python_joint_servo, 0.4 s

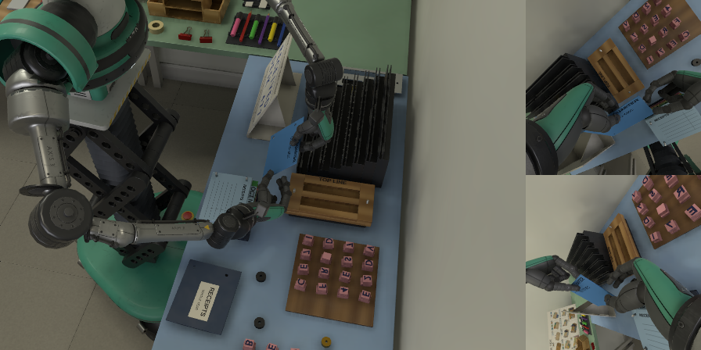R joints 45 58 -78 90 -22 29 -161, 463 -106 147, -10 99 2, 74 9 -66, 19, tips 15 30 125, 24 64 126, 6 64 125, -10 40 66, -21 39 60. L joints 86 8 -96 59 91 -83 57, 493 -26 195, -64 -6 -77, -77 -7 64, 0, tips 15 -41 124, 23 -54 125, 7 -54 125, -10 -43 56, -22 -42 51. Torso joints 348. Base. Camera 630 -882 1184, -15 59 -79, 97 25 0
right.servo_j([0.793, 1.010, -1.364, 1.564, -0.392, 0.499, -2.804])
right.gripper.move(0.019)
right.move_thumb(0.015, 0.030, 0.125)
right.move_index(0.024, 0.064, 0.126)
right.move_middle(0.006, 0.064, 0.125)
right.move_ring(-0.010, 0.040, 0.066)
right.move_little(-0.021, 0.039, 0.060)
left.servo_j([1.509, 0.134, -1.670, 1.033, 1.586, -1.447, 0.988])
left.gripper.move(0.000)
left.move_thumb(0.015, -0.041, 0.124)
left.move_index(0.023, -0.054, 0.125)
left.move_middle(0.007, -0.054, 0.125)
left.move_ring(-0.010, -0.043, 0.056)
left.move_little(-0.022, -0.042, 0.051)
torso.move(0.348)
base.move(0.000, 0.000, 0.000)

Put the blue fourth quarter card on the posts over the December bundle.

right.servo_j([0.806, 0.968, -1.382, 1.606, -0.480, 0.421, -2.700])
right.gripper.move(0.008)
right.move_thumb(0.015, 0.036, 0.125)
right.move_index(0.024, 0.058, 0.126)
right.move_middle(0.006, 0.059, 0.125)
right.move_little(-0.021, 0.039, 0.059)
left.move_thumb(0.017, -0.053, 0.119)
left.move_index(0.022, -0.048, 0.123)
left.move_middle(0.006, -0.048, 0.122)
left.move_little(-0.021, -0.041, 0.051)
